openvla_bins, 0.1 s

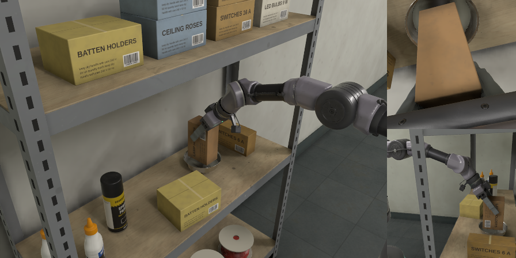R 27 16 1264, -45 48 75, -68 36 -64, 61. Camera 785, 1 -87 -50

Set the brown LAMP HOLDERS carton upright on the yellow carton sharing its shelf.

129 125 126 128 128 128 128
